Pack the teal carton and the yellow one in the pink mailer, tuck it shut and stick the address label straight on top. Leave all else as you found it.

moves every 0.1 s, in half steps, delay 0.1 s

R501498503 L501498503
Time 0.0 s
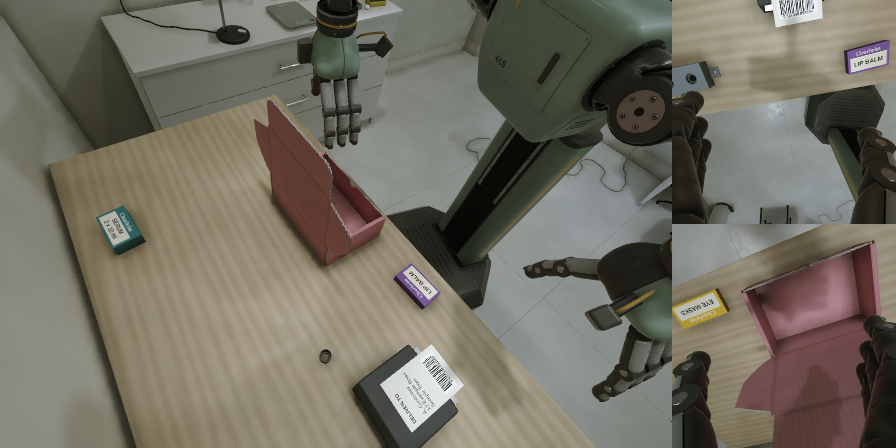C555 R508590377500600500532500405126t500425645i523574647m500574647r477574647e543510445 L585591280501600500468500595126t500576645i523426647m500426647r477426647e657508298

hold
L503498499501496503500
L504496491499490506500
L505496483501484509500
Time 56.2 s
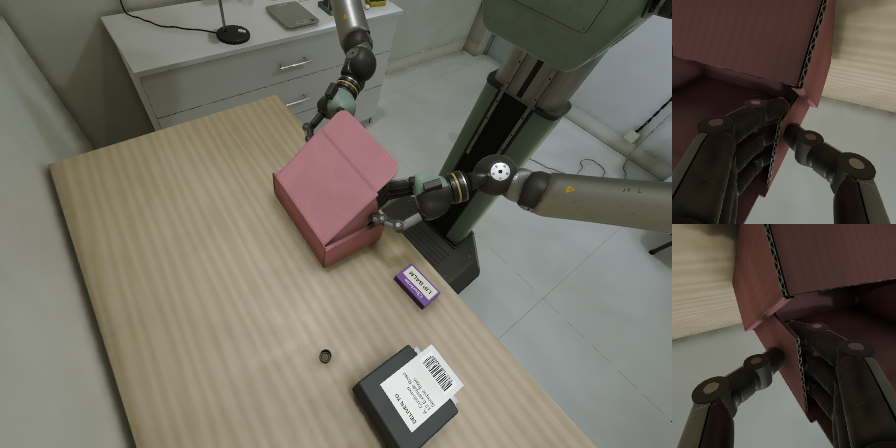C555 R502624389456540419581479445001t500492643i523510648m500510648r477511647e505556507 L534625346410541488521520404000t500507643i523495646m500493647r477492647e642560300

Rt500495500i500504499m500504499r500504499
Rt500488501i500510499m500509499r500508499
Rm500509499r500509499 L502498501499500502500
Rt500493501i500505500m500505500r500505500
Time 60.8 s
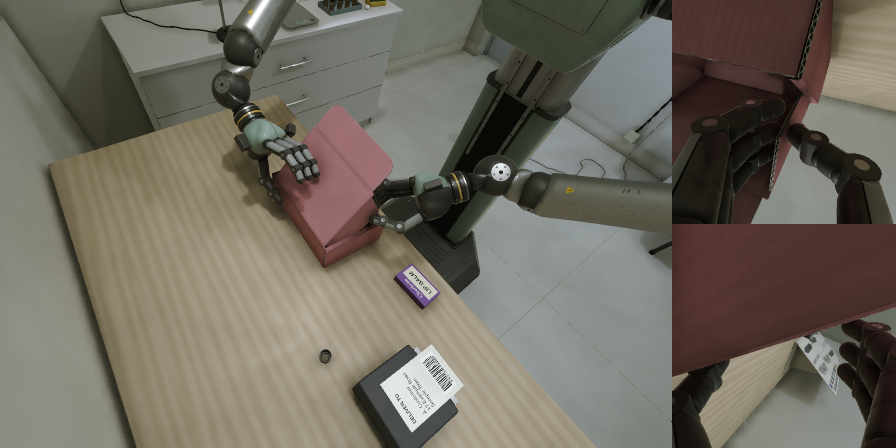C555 R490624360556543429554416491096t500442645i523556647m500556647r477556647e498553468 L534625346409541488521520404006t500513643i523490646m500489646r477488646e643560300

Lt500508501r500496500
Lt500502501i500498501
hold
Lt500498500
hold
Lt500499500
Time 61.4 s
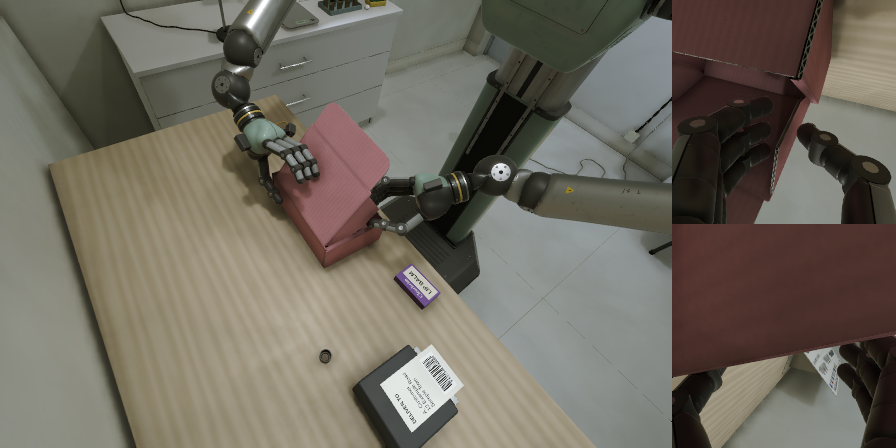C555 R490624360556543429554416491096t500442645i523556647m500556647r477556647e498553468 L534625346409540488521520404021t500520645i523482647m500482646r477482646e643560300

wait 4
L501498503
hold
hold
hold
R504498502502502496500t500503500i500497500m500497500r500498500 L519488512
R504500502503504493500t500505500i500499500m500499500r500500499 L538478523e528508501
R504498502506506492500t500513500i500494500m500495500r500495500 L546476526e540514502
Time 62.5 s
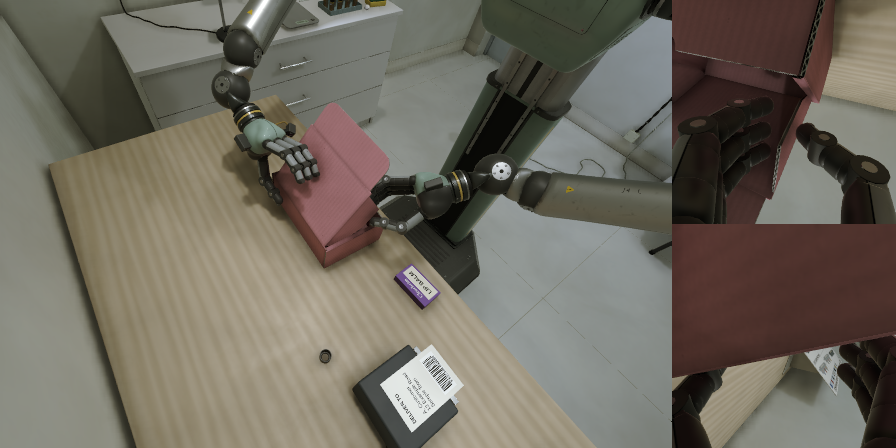C555 R490624360556543429552415490096t500443645i523556647m500556647r477556647e498553468 L535624347409540488521520404021t500520645i523482647m500482646r477482646e643560300

R506496502505506493500t500521500i500490501m500490501r500491501 L543476521e539510501
R504498502t500523499i500488501m500488501r500489501 L545478497e544490495
R502500501501500498500t500491500i500503500m500502500r500502500 L543480470
Rt500482499 L539484454499502497500
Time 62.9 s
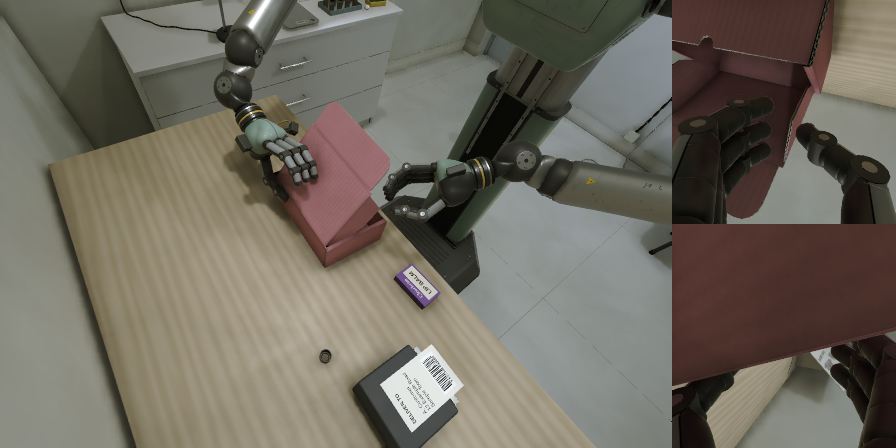C555 R490624361555542428548413486070t500460645i523547647m500547647r477548648e498553469 L544619350409541488521520404021t500520645i523482647m500481646r477482646e653561300

Rt500479499 L532486455498506495500t500498500i500503499m500501500
Rt500492499r500503499 L514484471495512491500t500495500i500506499m500504500r500504500
Rt500499500 L498482495495520485500i500505500
L482480516493524480500t500495500i500504500m500504500
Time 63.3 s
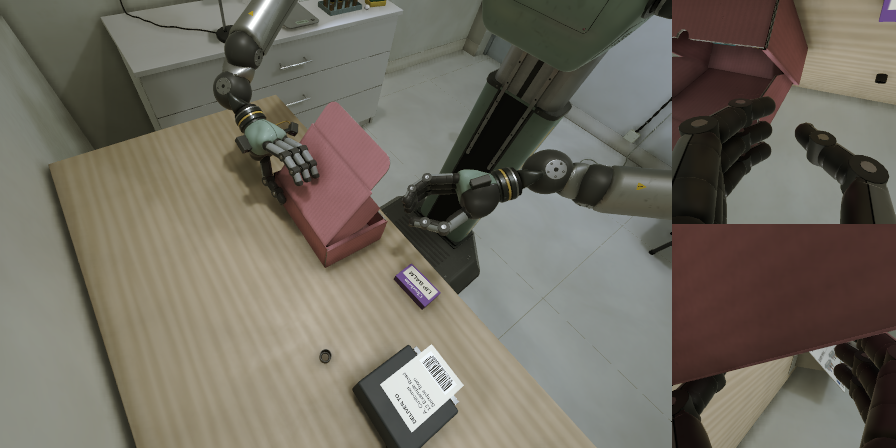C555 R491625360556542428547413486092t500443645i523553647m500552647r477553647e498553468 L551616341410544492518517403018t500518645i523485646m500483646r477483646e666551298

L476480531490526476500t500496500i500503500m500504500r500504500e465442485
L480478537489528476500i500502500m500504500r500504500e446438488
L485474539489528474500t500497499m500501500r500501500
L492472540489528474500t500490496i500505499m500504499r500504499
